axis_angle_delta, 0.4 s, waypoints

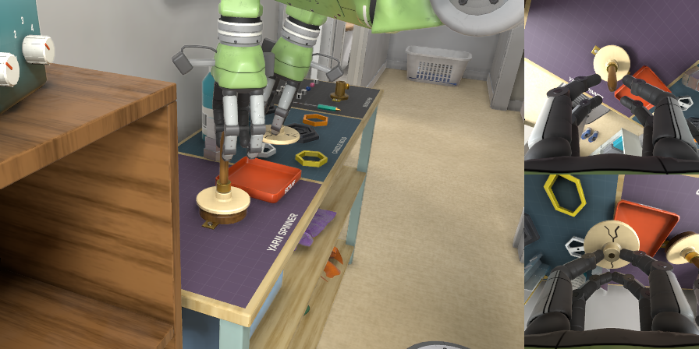R 518 -6 98, 24 9 -97, -36 93 0, 19, tips 18 -17 146, 18 18 146, -18 6 142, -18 -6 142. L 473 153 113, 0 0 -100, 75 -66 0, 29, tips 18 22 146, 18 -23 147, -18 -22 146, -18 22 147. Camera 83 694 386, 48 -76 -43, -83 -56 5

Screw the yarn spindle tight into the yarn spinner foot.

right position: 0.0 0.0 0.0; gripper: 0.4; thumb: 0.0 1.6 -0.7; index: 0.1 -2.4 -1.1; middle: 0.0 -1.1 -0.5; ring: 0.0 1.1 -0.5
left position: 1.5 -0.5 0.0; rotation: 0.00 0.00 1.00 54.0; gripper: 2.9; index: 0.0 0.0 0.0; middle: 0.0 0.0 0.0; ring: 0.0 0.0 0.0
